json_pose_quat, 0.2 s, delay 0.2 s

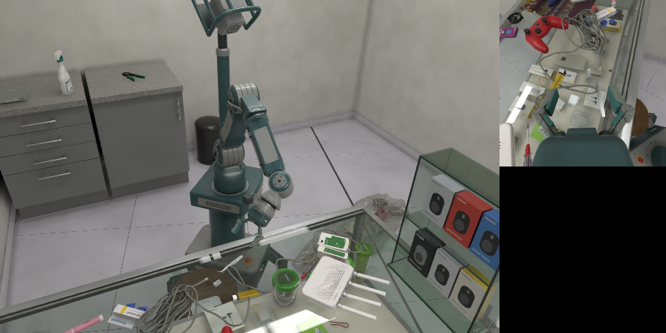R 279 -535 132, -36 -72 -59, -89 45 -1, 70. Base. Camera 587 -1352 937, -28 80 -53, 94 33 0
{"arm": {"position": [0.279, -0.535, 0.132], "rotation": [0.384, 0.465, -0.760, 0.241], "gripper": 0.070}, "base": [0.000, 0.000, 0.000]}

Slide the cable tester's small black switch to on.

{"arm": {"position": [0.277, -0.529, 0.136], "rotation": [0.385, 0.470, -0.756, 0.242]}}
